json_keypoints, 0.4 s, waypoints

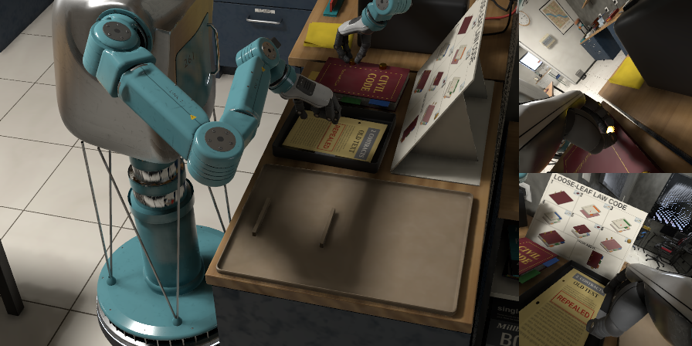R 436 -21 103, 2 33 -94, 100 -6 0, 37, tips 15 11 124, 15 82 126, 6 43 74. L 437 329 48, -1 0 -100, 96 -27 -1, 10, tips 15 -35 123, 24 -61 125, 6 -60 125. Base. Camera 806 -1446 1143, -27 73 -63, 95 30 -5
{"right": {"points": [433.3, -60.7, 216.7, 407.8, -19.7, 103.2, 464.4, -23.0, 103.5], "thumb": [15.4, 11.1, 124.4], "index": [15.4, 82.1, 125.6], "middle": [6.4, 43.5, 74.1]}, "left": {"points": [437.6, 328.5, 167.9, 450.9, 324.6, 47.8, 422.1, 332.5, 48.0], "thumb": [15.2, -35.2, 123.2], "index": [23.6, -60.6, 124.5], "middle": [6.3, -59.6, 124.8]}, "base": [0.0, 0.0, 0.000]}

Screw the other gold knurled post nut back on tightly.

{"right": {"points": [433.4, -60.3, 216.4, 407.9, -19.3, 103.0, 464.3, -22.6, 103.2], "thumb": [15.9, 11.0, 124.4], "index": [15.5, 82.6, 125.9], "middle": [6.3, 43.6, 73.8]}, "left": {"points": [436.8, 329.7, 166.8, 449.8, 339.2, 46.8, 422.6, 321.2, 46.8], "thumb": [16.2, -34.2, 123.2], "index": [23.5, -61.7, 124.6], "middle": [6.2, -60.5, 124.8]}, "base": [-0.1, 0.1, 0.000]}
